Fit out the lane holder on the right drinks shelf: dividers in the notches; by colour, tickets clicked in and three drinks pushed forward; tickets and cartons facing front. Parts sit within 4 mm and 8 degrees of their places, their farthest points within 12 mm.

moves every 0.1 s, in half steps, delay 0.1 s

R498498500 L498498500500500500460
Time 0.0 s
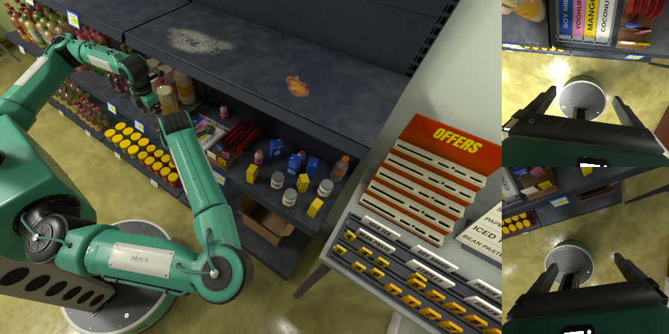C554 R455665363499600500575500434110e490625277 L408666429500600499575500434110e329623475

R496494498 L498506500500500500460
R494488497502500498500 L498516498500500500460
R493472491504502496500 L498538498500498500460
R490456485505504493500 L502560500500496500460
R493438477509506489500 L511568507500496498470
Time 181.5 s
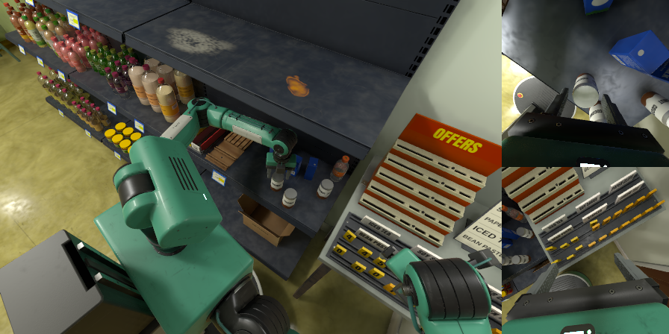C554 R587640278535591523555500416110e583643191 L532713391500600500600500492065e452665437

L498510500
hold
hold
L498498498500500500480
hold
hold
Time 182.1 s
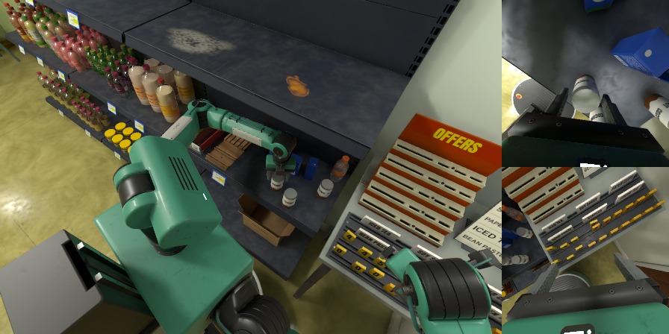C554 R587640278535591523555500416110e583643191 L532714391500600500600500492048e452666437

hold
hold
L498500500500500500496
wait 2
L498490500e498492502
L496476500e500484502
L494452503e498472504
L489428507
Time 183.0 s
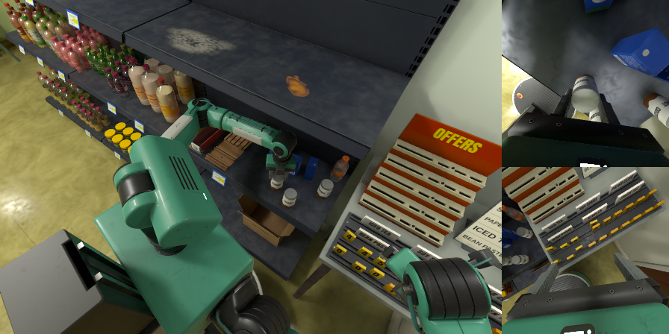C554 R587640278535591523555500416110e583643191 L532711391500600500600500492048e452663438

L472414519500498500500
L453412533500496500500
L431428550498494500500
L414448561498492500500
L401470569500492500500
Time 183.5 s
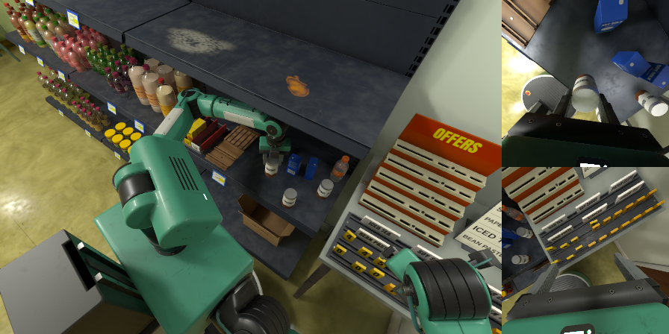C554 R587640278535591523555500416110e583643191 L520691400500600499600500495048e437654442

L395486573500492500500e375494513
L395496575500492500500e370494506
L395498575500490500500
L395500573500490502500
L395498573500492502500
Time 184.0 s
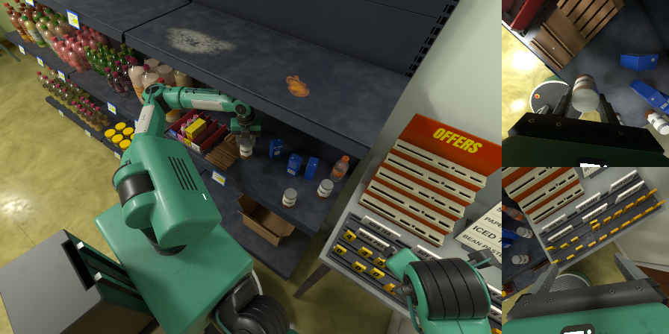C554 R587640278535591523555500416110e584643191 L492689419501600499600499504048e402654442

L395498573500492500500
L395498573500490500500
L397498573502490502500
L399500573502492502500
L403498569500492500500
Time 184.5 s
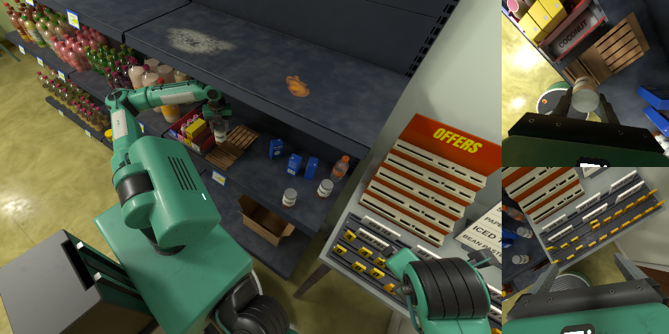C554 R587640278535591523555500416110e584643191 L462689441500600499599500512048e372654432

L408498564500492500500
L427498550500494500500
L447498536500496500500
L470502521
L487508507502498502500
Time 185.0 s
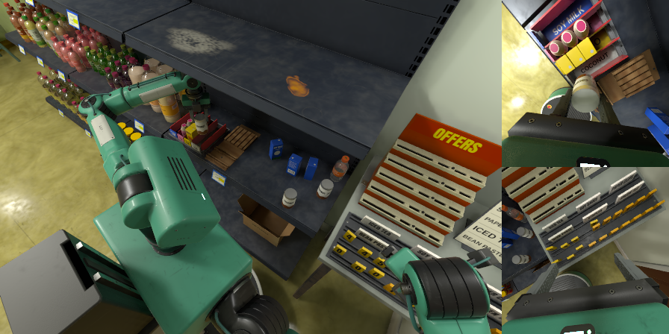C554 R587640278535591523555500416110e584643191 L444689453501600499599499517048e359653424

L496524500
L500536498500500500500
L500534498
L500524498
hold
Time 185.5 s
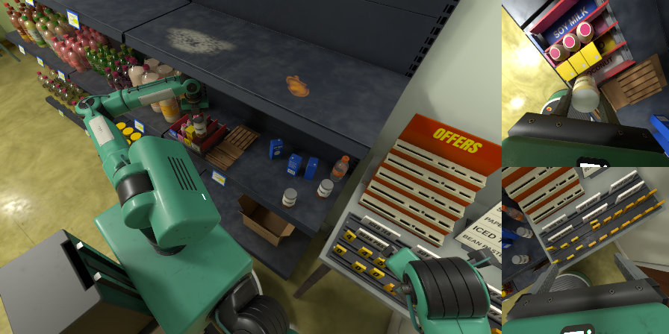C554 R587640278535591523555500416110e584643191 L444697454500600499598500518048e358654423

L500500498
hold
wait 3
L500498496
hold
L500496498
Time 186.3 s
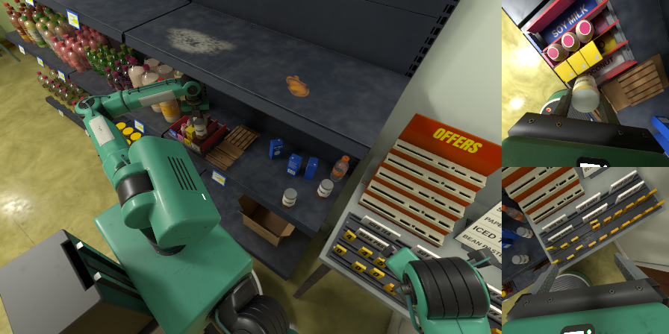C554 R587640278535591523555500416110e584643191 L444698453500600499598500518048e358654423

hold
hold
L500506498
L498514498
L498520496
L498522496
